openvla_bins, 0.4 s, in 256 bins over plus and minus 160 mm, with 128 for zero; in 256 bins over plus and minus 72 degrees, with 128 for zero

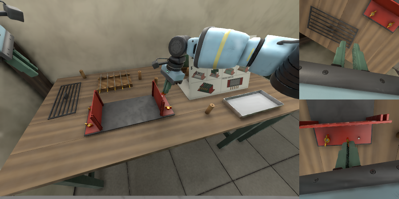R 82 -46 511, -16 73 66, -42 -66 62, 3. L -390 -97 331, -1 48 88, 50 76 -41, 16. Base. Head 0 47. Camera 424, 0 -69 -73

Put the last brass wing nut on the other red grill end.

127 133 138 127 138 137 0 128 128 128 128 128 128 37 128 128 128 128 128
